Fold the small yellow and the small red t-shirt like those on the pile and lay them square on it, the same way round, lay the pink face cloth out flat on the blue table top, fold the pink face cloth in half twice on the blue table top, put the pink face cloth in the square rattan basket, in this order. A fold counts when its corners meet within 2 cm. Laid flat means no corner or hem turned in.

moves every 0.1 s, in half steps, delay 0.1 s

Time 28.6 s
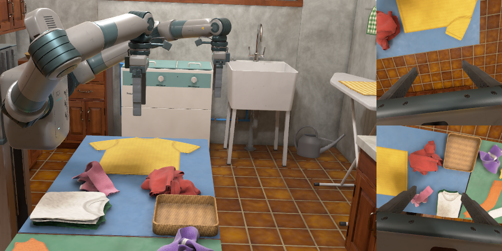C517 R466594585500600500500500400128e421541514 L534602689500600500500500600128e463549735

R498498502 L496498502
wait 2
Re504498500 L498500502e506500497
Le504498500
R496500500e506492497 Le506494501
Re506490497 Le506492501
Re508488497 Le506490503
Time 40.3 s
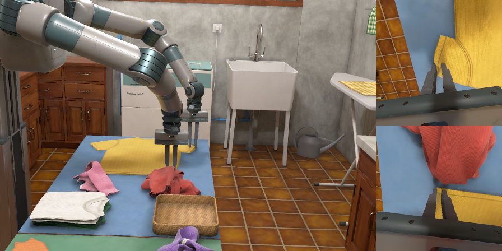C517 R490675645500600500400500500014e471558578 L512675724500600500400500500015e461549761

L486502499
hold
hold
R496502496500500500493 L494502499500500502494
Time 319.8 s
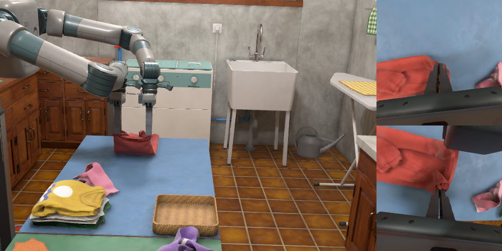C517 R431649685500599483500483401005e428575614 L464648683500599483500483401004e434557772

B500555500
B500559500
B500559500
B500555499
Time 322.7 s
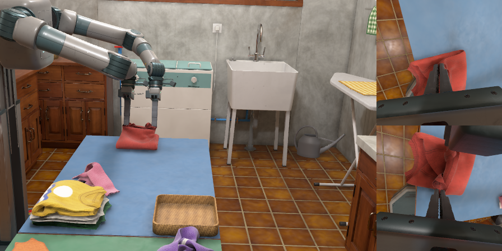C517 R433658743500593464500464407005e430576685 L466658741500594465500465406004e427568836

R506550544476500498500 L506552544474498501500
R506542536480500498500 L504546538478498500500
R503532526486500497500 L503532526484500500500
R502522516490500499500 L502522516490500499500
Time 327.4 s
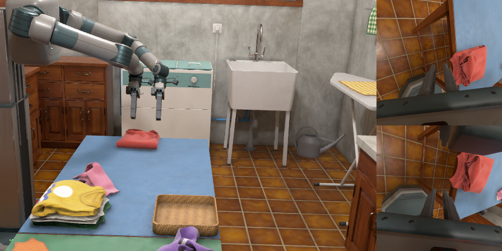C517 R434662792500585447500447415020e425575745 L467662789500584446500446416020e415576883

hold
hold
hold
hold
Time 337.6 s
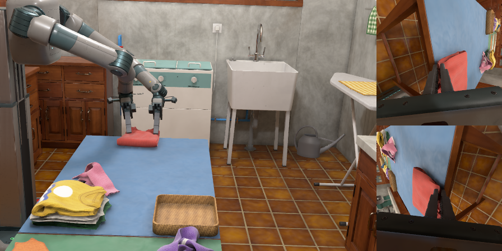C517 R434672755517565426500575566008e426580734 L467672755500566425500425434008e414597866

R496400462528498501500e544388399 L497398466530498501500
R493394452532498503500 L494392460532496501500
R493394446534496503500 L494394456534494501500
R492398444534494503500 L491398455536492500500
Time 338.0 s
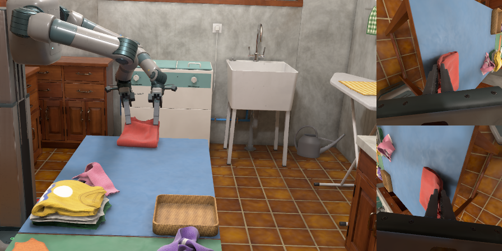C517 R434658751519575437499564577008e433564721 L467657751501576435501435424008e424581864

R490400443534490503500 L492402457536490502500
R488406443534488503500 L488408459538486502500
R486412445534484503500 L484412465537482504500
R483420447537480504500 L481420472539478504500e527394409
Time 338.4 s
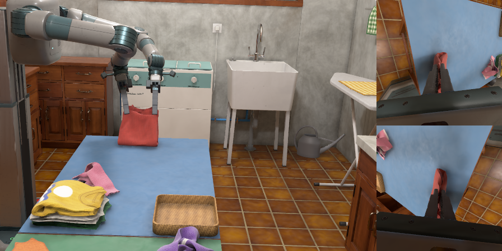C517 R433642742520586454494548587008e434549698 L466642744503587451506451413008e432562853

R481424450537474504500 L478424478537474504500e519402412
R477430456535472507500 L473430489535472505500
R474436462531468507500e431470352 L468436499533468507500
R469446475527464507500e431478374 L459444514529464507500e503448449
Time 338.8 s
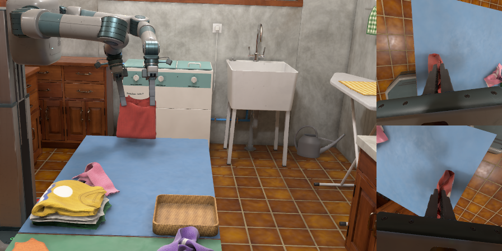C517 R431630734523594474482530594008e427539672 L463630740506595470518469407007e436546840

R466454485523460508500e437480398 L453452529525462508500e499444468
R461462496519458506500 L444460542521458508500
R460462504517456506500 L439462550517456508500
R459466508515454509500 L433466553515454509500
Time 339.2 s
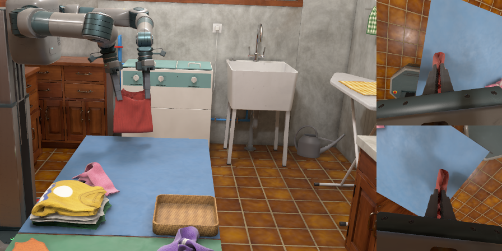C517 R426623730523597491462517591008e418535655 L456622743507599485538483409007e436536835

R459468510515454509500 L431468553515454509500
R459470510513454511500 L429470553513454511500
R459470512513454511500 L429470551513454511500
R461472514511452511500e466480465 L425472552511454511500
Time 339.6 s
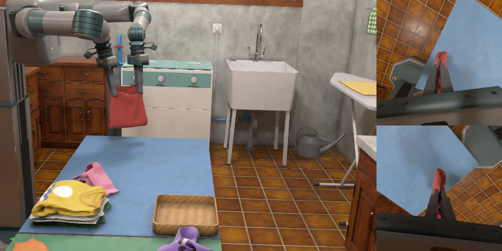C517 R420618731519598504440508580008e411533646 L446617751505600494560492420007e436530837

R462474518511452511500 L423474552511454511500
R460478520509452509500 L419478554509452511500
R460482522507452509500 L417482555507452511500
R460486524505452510500 L415486553507452509500
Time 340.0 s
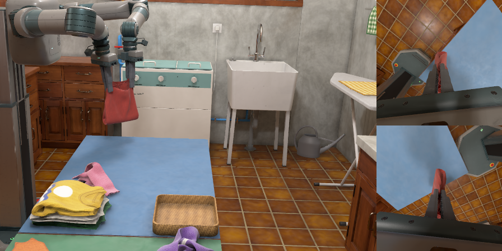C517 R414614733511598514422500562008e406530641 L434614758500600500578500438007e435525841

R460488524505454510500 L417488551505454510500e495484529
R468490521505464508500 L432490541505464510500e494480523
R476492517503474506500 L449492529503474508500e495482515
R481494512502480504500 L455496517503484506500e489438489
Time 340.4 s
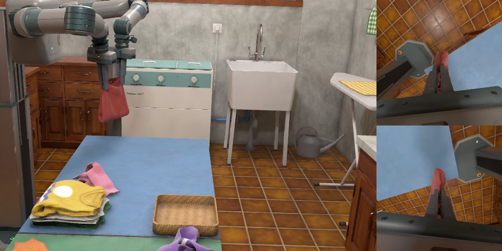C517 R409612736503598518409495541008e406529641 L422612766496600502591505459007e434522846

R485496512500484504500 L461498512503486506500e470368457
R487496509500486504500 L471496515502486504500e451326435
R487496509500486504500 L478492518500484502500e448346441
R485494512502484502500 L478492520500482502500e451378451
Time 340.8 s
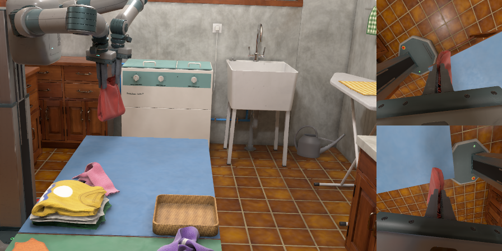C517 R406611738498598519406492532008e407529642 L416612768492600503594508467007e431506841

R480494518502476504500 L460492526500476504500e437376436
R474492525501468506500 L443492532501468506500e421368415
R473492527501466508500 L437490532501464506500e417376414
R472492525501466508500 L439490530501466506500e427406429
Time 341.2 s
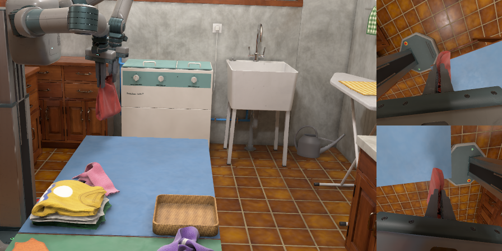C517 R404611740494598519403490521008e409528644 L410611772490599502597510478007e421484831

R478494520501474506500 L452492525501472506500e447440453
R483494516500480504500 L466494520500480504500e467466471
Le485484487
L489496507500494502500
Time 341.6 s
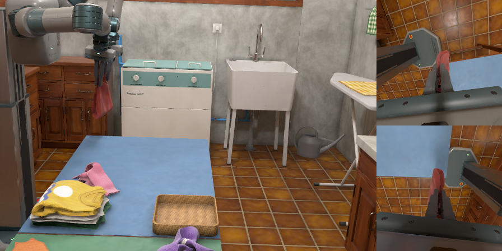C517 R400610743488598518401487506008e412528648 L402610775487599501599513494007e410471821

hold
hold
L496498502
hold
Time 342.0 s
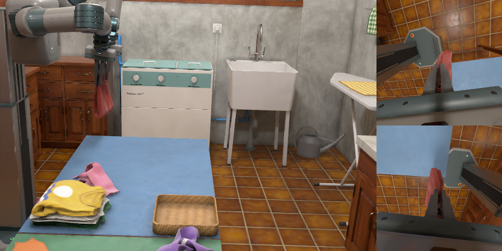C517 R400610744487598518401486504008e412528649 L401609776486599501599514496007e409470820

hold
hold
R498500504 L498500504
R497500506 L497500506
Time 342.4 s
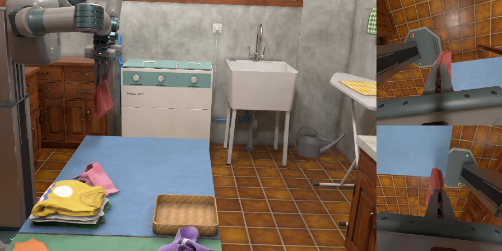C517 R400610744487597518401486504008e412528649 L401609776486599501599514496007e409470820

L497500508
R497498506
hold
L498498502
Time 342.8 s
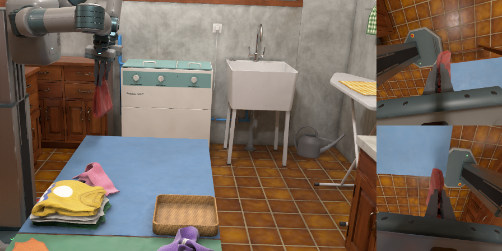C517 R400610744487598518401486504008e413528649 L401610777486599501599514496007e409470820

hold
hold
hold
hold
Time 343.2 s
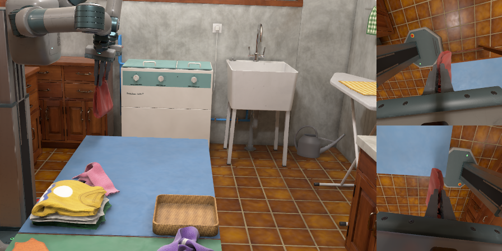C517 R400610744487597518401486504008e413528650 L401610777486599501599514496007e409470820

hold
hold
B500498500
B500494500
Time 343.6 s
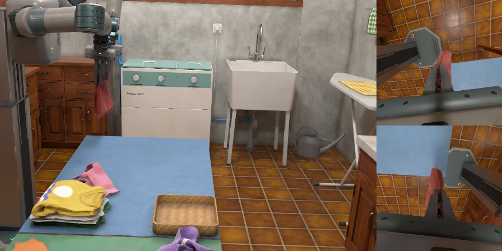C517 R400610744487598518401486504008e413528650 L401610777486599501599514496007e409470820

B500489500
B500483500
B500477500
B500472500
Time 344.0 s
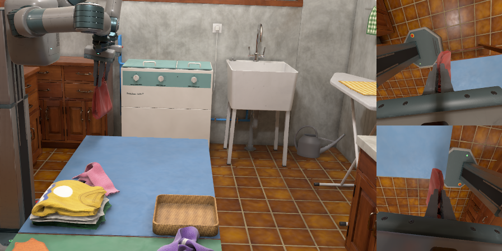C517 R400610739487598518401486504008e413528645 L401610772486599500599514496007e409470816

B500468500
B500464500
B500459500
B500455499
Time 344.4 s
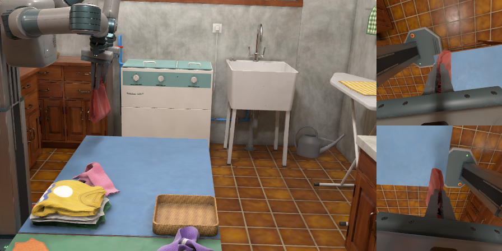C517 R400610724487598518401486504008e413528631 L401610757486599501599514496007e409470802

B500451499
B500447500
B500443500
B500440499
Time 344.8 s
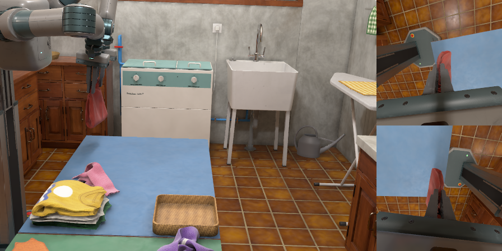C517 R400610702487598518401486504008e413528610 L401610735486599501599514496007e409470781

B500438499
B500436500
B500434500
B500432499
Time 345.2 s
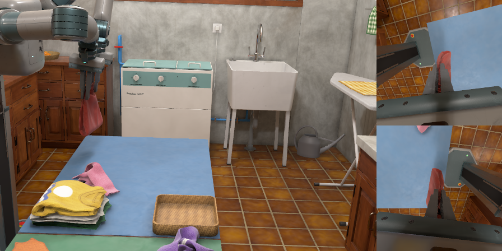C517 R400610674487598518401486504008e413528583 L401610707486599501599514496007e409470754

B500431499
B500430500
B500430500
B500430499
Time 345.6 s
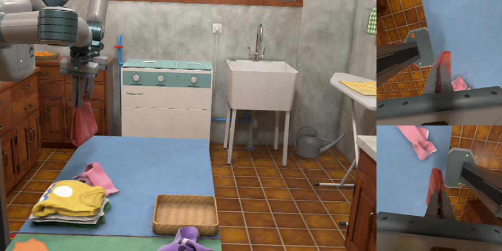C517 R400610644487597518401486504008e413528553 L401610677486599501599514496007e409470724

B500431499
B500431500
B500432500
B500434499
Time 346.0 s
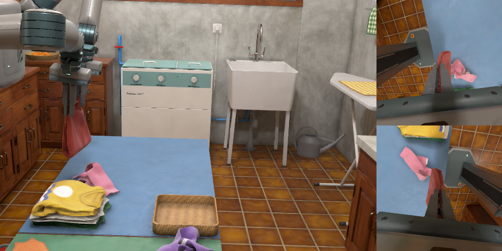C517 R400610614487597518401486505008e412528523 L401610646486599501599514496007e409470693

B500437499
B500439500
B500442500
B500445499
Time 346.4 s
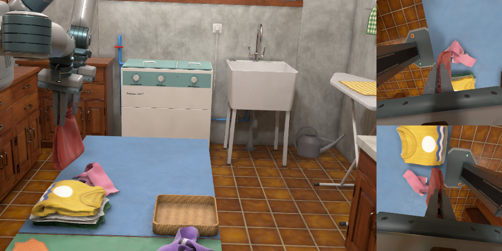C517 R400610586487597518401486505008e412528495 L401610619486599501599514496007e409470665

B500448499
B500451500
B500456500
B500460500
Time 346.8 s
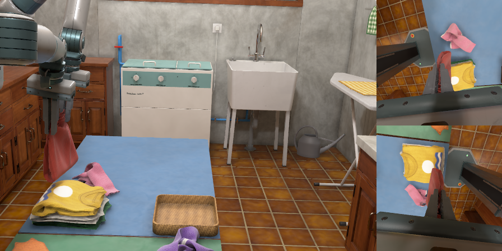C517 R399610564487597518401486505008e412528472 L401610596486599501599514496007e409470642

B500465500
B500469500
B500475499
B500480500
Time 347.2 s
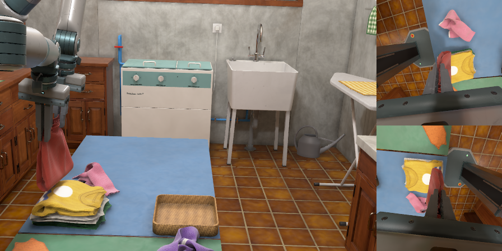C517 R399610549487597518401486505008e412528456 L401610582486599501599514496007e409470627

B500485500
B500489500
hold
hold
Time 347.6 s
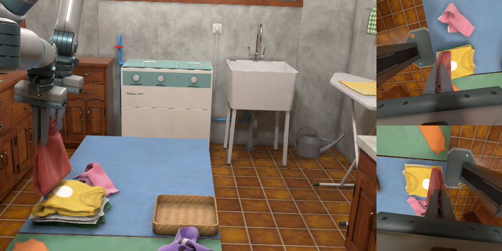C517 R399610543487597518401486505008e412528449 L401610576486599501599514495007e409470620

hold
hold
hold
hold
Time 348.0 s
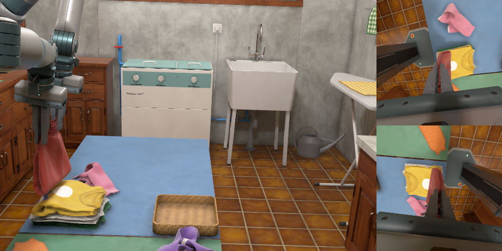C517 R399610544487598518401486505008e412528449 L401609576486599501599514495007e409470619

R494504501500500504500 L494502501500500504500
R490510503501500510500 L488506503501500510500e522522514
R482522506500498520500 L476516504500498520500e539544524
R476534504501498530500 L468524505501498530500e556566537
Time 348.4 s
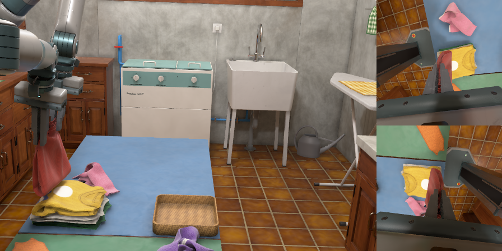C517 R398611543484597519402483505008e411528448 L400610576483599501598517495007e410471620

R472538503501496534500 L464526504500498536500
R472538503501496534500 L464526502500498536500
R476530502501498528500 L470520501501498528500
R480520504500498520500 L476514502500498520500
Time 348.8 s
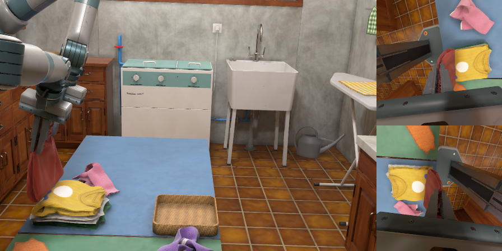C517 R395617543467593519406466503008e412535449 L395614576466594501594534497007e419481626

hold
R492504503501500506500
hold
hold
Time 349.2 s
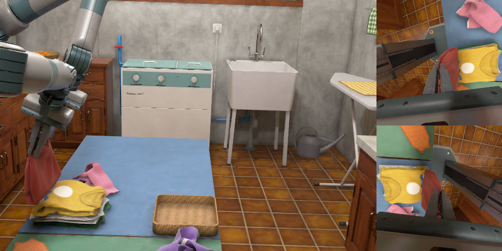C517 R393619544461590519408460503008e413538449 L393616576460592501592540497007e423487629

hold
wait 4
R492496499500498502500 L492496499500500502500
R486494497 L486494497
R479496496500500504500 L479498496500500504500
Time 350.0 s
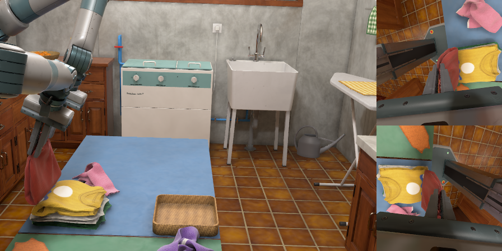C517 R393619544461590519409460503008e413539449 L393616576460591501591540497007e423488629

R479502496501500506500 L479502496501500506500
R484508498 L486508497
R494512499 L494512501500500504500
R504510502498500504500 L504510502500500504500
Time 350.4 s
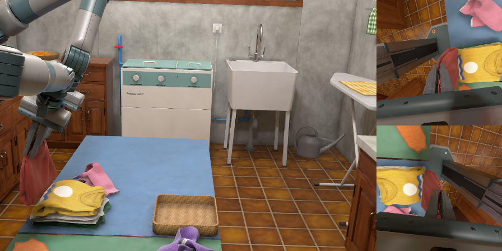C517 R390619543459589519409458503008e412540448 L390616575457590501590543497007e423489628

R515506505 L515508505
R531504505498500504500 L533506507500500504500
R545506508500500504500 L551508507500500504500
R561514506501500508500e512512515 L567516507501500506500
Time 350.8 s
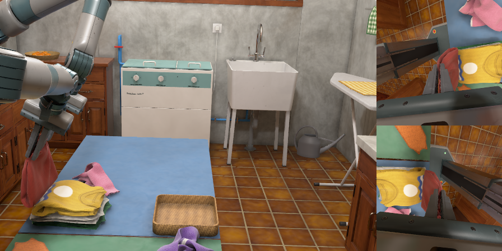C517 R393621543457589519410456503008e412541449 L392618575456590502590544497007e425492629

R571522505501502510500e514516519 L577524504499500510500
R575532505501502512500e516522522 L581534504499502512500
R575538503501502512500 L581542504499502512500
R573542503499502512500 L579548504501504512500
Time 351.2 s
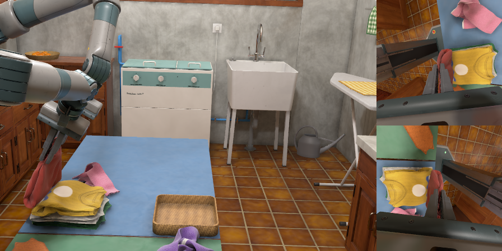C517 R403624543453586519412452504008e414543451 L404621576452587502587548497007e429501633

R568548501499502512500 L575552503501504512500
R564552502499504514500 L569558503501504514500e526610497
R560558502501504514500 L564564502501502514500e524628504
R555564503501504514500 L559570502501502514500e521646512
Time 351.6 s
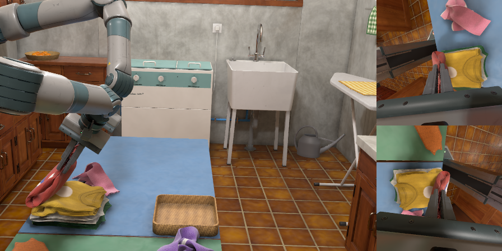C517 R415631543447583520416445505008e417549456 L416629576445584503584555495007e433515633

R551568503501502514500 L555574505501502514500e515646505
R542572502501502514500e512542535 L547580505501502514500e508648497
R536574502501504514500e515558551 L539582504501502512500e502638484
R526570501499502512500 L526578503501502512500
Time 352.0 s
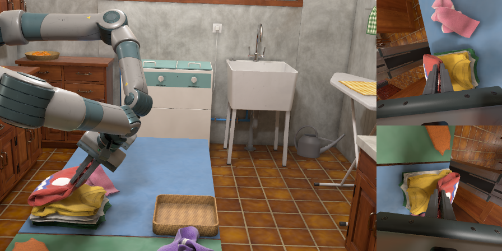C517 R423642544441578522421439505008e420557462 L426640576439579504579562494007e436536635

R518560502499502510500 L516566502
R508546501 L508550501501502506500
R504530502500500504500 L504534502500500504500
hold
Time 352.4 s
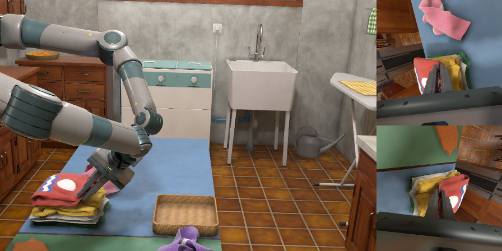C517 R427652544436574523425434506008e421565468 L430652576434575505575566494007e436552631

hold
R498502502
hold
hold
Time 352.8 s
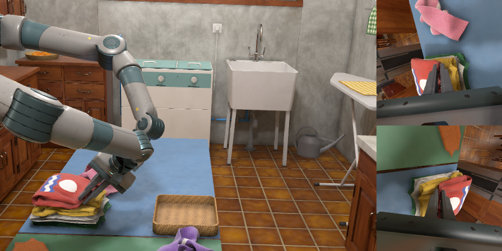C517 R427654544436573523426433506008e422567470 L430654576433574506574567494007e435555630

hold
hold
hold
L498498500
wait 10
R494494501 L494494503
R492492501500500500508 L492492503500500500508
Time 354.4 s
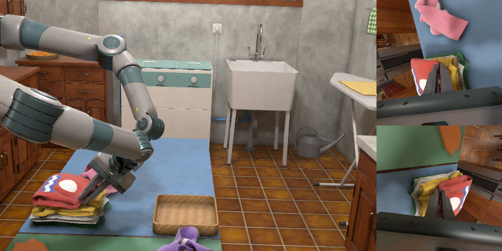C517 R427654544436573523426433506008e422567470 L430654576433574506574567494007e435555630

R490490501 L490490503
R488490503500500500508 L488490503500500500508
R488490503 L488490501
R490490503500500500508 L488490501500500500508
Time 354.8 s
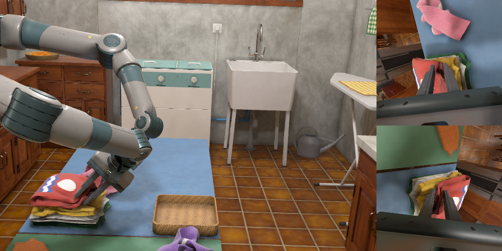C517 R426653544436573523426433506024e421566469 L429653576433574506574567494024e435554631

R498492502 L498492502
R510492501 L510492501
R528492501 L528492501
R546492501 L544492502
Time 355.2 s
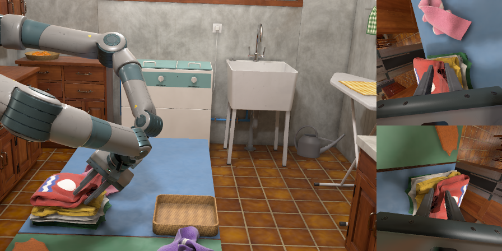C517 R427652544436573523426433506032e421565468 L430652576433574506574567494032e435553631

R557492502 L557492502
R562492502 L563492504
R562490502 L565492504
R562490502 L562492502
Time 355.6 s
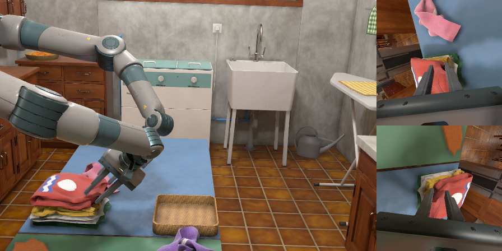C517 R436651544436573523426433506032e423566473 L439651576433574505574567494032e435555627

R551492503 L551492503
R538490502 L534490503
R526470501 L524468504
R520444502 L520444502
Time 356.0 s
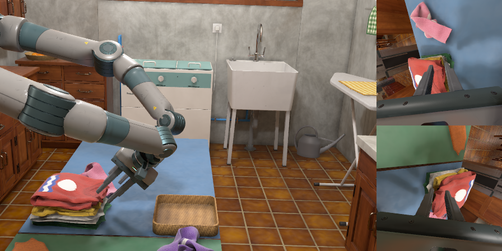C517 R444650544436573523426433506032e426566479 L447650576433574505574567494032e434559621

R518428502 L518428502
R514428503 L514428503
R508448501 L508448501
R504470502
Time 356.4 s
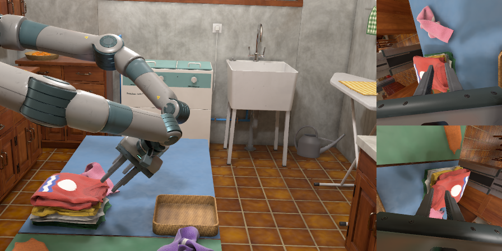C517 R447640544436573523426433506032e427561479 L450640576433574506574567494032e435553621

hold
L498494502
hold
L496496502
hold
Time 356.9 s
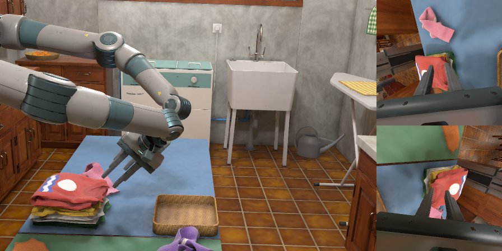C517 R448638544436573523426433506032e427559479 L451638576433574506574567494032e435551621

hold
hold
L494498503
hold
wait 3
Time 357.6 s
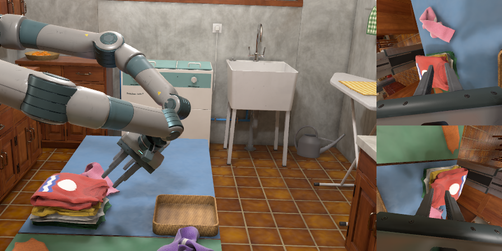C517 R448638544436573523426433506032e427559479 L450638576433574506574567494032e435551622

B500503500
B500511500
B500522500
B500534500
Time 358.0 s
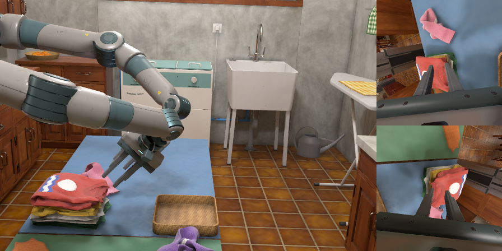C517 R448638546436573523426433506032e427559481 L450638578433574506574567495032e435551624

B500544500
B500553500
B500559500
B500563500
